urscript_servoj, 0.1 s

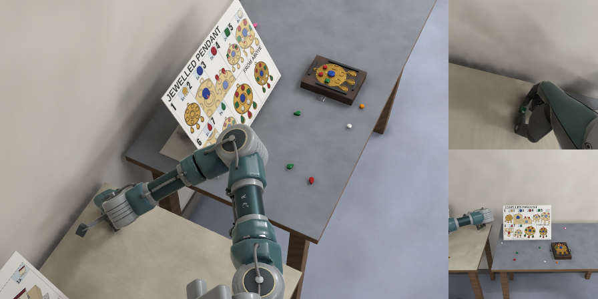R joints 93 78 -116 106 43 -64 93, 500 -435 -4, 0 -1 -100, 70 -72 0, 8, tips 17 31 106, 18 64 108, 7 44 74, -10 40 66, -21 39 60. Torso joints 622. Base. Camera -2 304 1471, 14 -56 -81, -98 -19 -3
servoj([1.6176, 1.3589, -2.0237, 1.8549, 0.7474, -1.1140, 1.6147])
rq_move(234)
set_thumb([0.017, 0.031, 0.106])
set_index([0.018, 0.064, 0.108])
set_middle([0.007, 0.044, 0.074])
set_ring([-0.010, 0.040, 0.066])
set_little([-0.021, 0.039, 0.060])
set_torso([0.622])
set_base([0.000, 0.000, 0.0000])

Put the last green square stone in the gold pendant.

servoj([1.6172, 1.3565, -2.0233, 1.8542, 0.7481, -1.1151, 1.6157])
rq_move(242)
set_thumb([0.017, 0.032, 0.106])
set_index([0.019, 0.058, 0.108])
